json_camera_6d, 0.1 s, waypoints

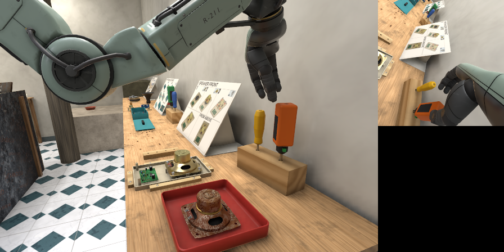R 198 -84 502, 34 92 21, 13 -27 95, 56, tips 20 19 148, 27 93 150, 5 94 150, -16 94 146. Base. Camera 310, -4 -97 -26
{"arm": {"position": [0.198, -0.084, 0.502], "rotation": [-0.931, 0.295, 0.213, 0.134, -0.266, 0.955], "gripper": 0.056, "thumb": [0.020, 0.019, 0.148], "index": [0.027, 0.093, 0.150], "middle": [0.005, 0.094, 0.150], "ring": [-0.016, 0.094, 0.146]}, "base": [0.000, 0.000, 0.000]}

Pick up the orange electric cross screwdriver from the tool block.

{"arm": {"position": [0.197, -0.085, 0.502], "rotation": [-0.930, 0.299, 0.213, 0.133, -0.267, 0.954], "gripper": 0.056, "thumb": [0.019, 0.018, 0.148], "index": [0.027, 0.093, 0.150], "middle": [0.005, 0.095, 0.150], "ring": [-0.016, 0.095, 0.146]}, "base": [0.001, 0.000, 0.000]}
